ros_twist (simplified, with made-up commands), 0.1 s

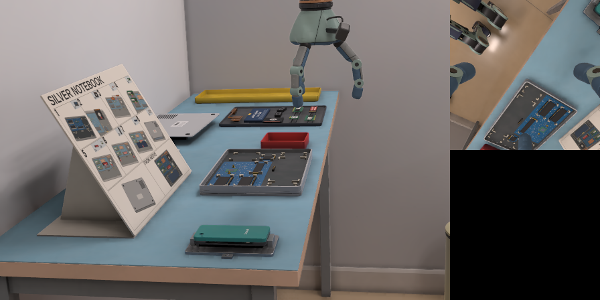R 313 134 217, 0 0 -100, 98 21 0, 119, tips 0 -68 146, 58 34 147, -58 34 147. Base. Camera 35 1359 435, 34 -91 -24, -94 -34 -5

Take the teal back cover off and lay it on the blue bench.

twist: {linear: {x: -0.082, y: 0.178, z: -0.088}, angular: {x: 0.06, y: 0.01, z: 1.12}}
gripper: {position: 0.102}
thumb: {thumb_x: 0.000, thumb_y: 0.010, thumb_z: -0.004}
index: {index_x: -0.024, index_y: -0.023, index_z: -0.003}
middle: {middle_x: 0.024, middle_y: -0.023, middle_z: -0.003}
cmd_vel: {linear: {x: 0.000, y: 0.000}, angular: {z: 0.00}}
